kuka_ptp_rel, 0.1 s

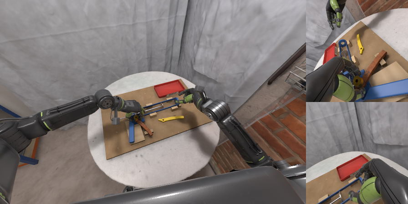R joints -2 38 -8 129 20 -59 84, 467 -212 150, 42 62 -67, 82 -57 0, 22, tips 15 21 124, 16 73 125, 7 44 74, -10 40 66, -21 39 60. L joints 62 36 -83 101 75 -49 -16, 431 29 65, 0 0 -100, -23 97 0, 31, tips 16 -24 124, 24 -69 125, 6 -70 125, -10 -41 63, -22 -40 56. Torso joints 423. Base. Head -9 52. Camera 96 -13 625, 61 -10 -79, -16 -99 0

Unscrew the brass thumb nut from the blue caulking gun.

L: PTP_REL {A1 0.56, A2 -2.07, A3 0.66, A4 -4.42, A5 7.06, A6 -4.64, A7 -13.36}
L: GRIP(31.4)
L: SET_ring({ring_x 0.1, ring_y -0.1, ring_z 1.3})
